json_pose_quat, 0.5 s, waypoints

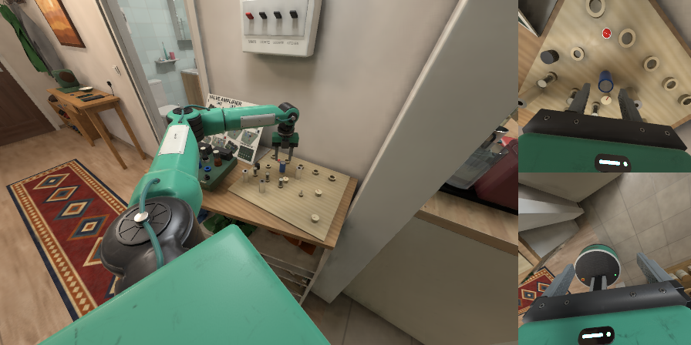R 550 -186 250, 0 0 -100, 0 -100 0, 110. L 601 519 99, 0 -1 -100, 74 -67 0, 50. Base. Head 52 40. Camera 108 69 565, 47 60 -64, 79 -62 0
{"right": {"position": [0.550, -0.186, 0.250], "rotation": [0.001, 1.000, 0.000, -0.001], "gripper": 0.110}, "left": {"position": [0.601, 0.519, 0.099], "rotation": [0.003, 0.914, 0.406, -0.001], "gripper": 0.050}, "base": [0.000, 0.000, 0.000], "head": [0.906, 0.697]}

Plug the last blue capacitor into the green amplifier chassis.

{"right": {"position": [0.551, -0.186, 0.250]}, "left": {"position": [0.601, 0.519, 0.047], "rotation": [0.001, 0.914, 0.407, 0.003]}}
